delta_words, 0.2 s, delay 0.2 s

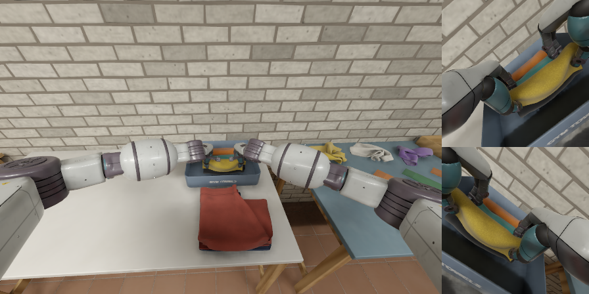R 101 610 649, -1 99 17, -16 -17 97, 23, tips 21 35 153, 30 78 154, 6 79 154. L -72 610 645, 0 98 17, -13 17 -98, 26, tips 21 -35 154, 29 -81 154, 6 -81 154. Base. Head 0 38. Camera 1502, 0 62 79, 100 0 0

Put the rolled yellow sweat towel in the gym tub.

R down 2 near 1 close 2t500501500i500499500m500499500 L down 3 near 1 tipaway 0 close 1t500500499i500501500 B500500500
